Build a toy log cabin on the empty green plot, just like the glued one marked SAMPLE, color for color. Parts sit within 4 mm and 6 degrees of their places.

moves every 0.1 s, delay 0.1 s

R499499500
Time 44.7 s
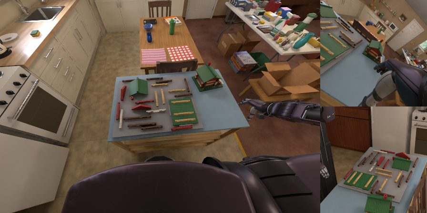C559 R615634319500600500495500600081t513490603i518589604m503590605r489590602l476588586e614539254 E498560

hold
Ri501500500r500491501l500498501
Rm501500500r500464495l502480506
Ri502500500m502500500r502447472l505455497
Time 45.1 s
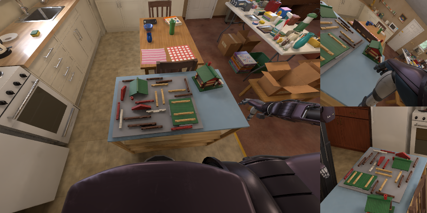C559 R615634319500600500495500600081t513490603i518589604m503590605r489583603l477586587e613538255 E498560

Rr502458456l506449473
Rr502482464l503470461
Rl502491470
Rl500500489
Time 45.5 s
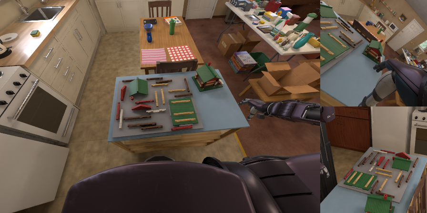C559 R615634319500600500495500600081t513490603i520589604m505590605r491533560l482532558e613539255 E498560

Rr500501496l501500496
R498501498l500501498
R497504495499501500500r500500498l500500498
R495510491498503500500l500500499
